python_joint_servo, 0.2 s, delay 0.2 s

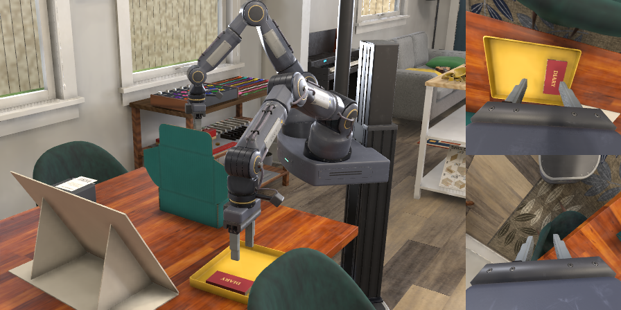R joints -23 37 -29 102 -4 44 -1, 459 -215 146, 0 0 -100, -6 100 0, 40. L joints 37 57 -31 43 14 69 -92, 447 654 94, -1 0 -100, 61 79 -1, 66. Torso joints 509. Base. Camera 679 1842 734, -16 -94 -31, -99 17 0
right.servo_j([-0.406, 0.645, -0.510, 1.787, -0.078, 0.772, -0.018])
right.gripper.move(0.040)
left.servo_j([0.642, 0.989, -0.538, 0.756, 0.239, 1.202, -1.606])
left.gripper.move(0.066)
torso.move(0.509)
base.move(0.000, 0.000, 0.000)

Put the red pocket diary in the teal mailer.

left.servo_j([0.728, 1.134, -0.509, 0.471, 0.253, 1.312, -1.611])
